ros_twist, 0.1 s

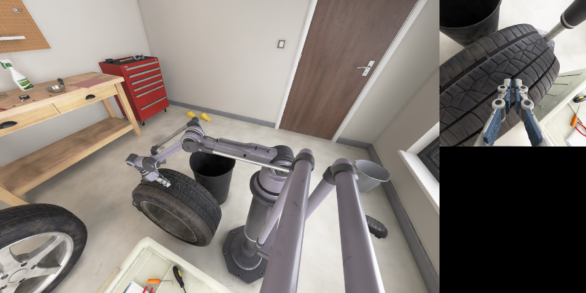R 532 74 689, -37 -27 -89, -79 60 14, 6. Camera 36 403 1396, 33 -69 -64, -90 -43 0

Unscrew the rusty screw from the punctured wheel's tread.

twist: {linear: {x: 0.000, y: 0.000, z: 0.000}, angular: {x: 0.00, y: 0.00, z: 0.00}}
gripper: {position: 0.000}
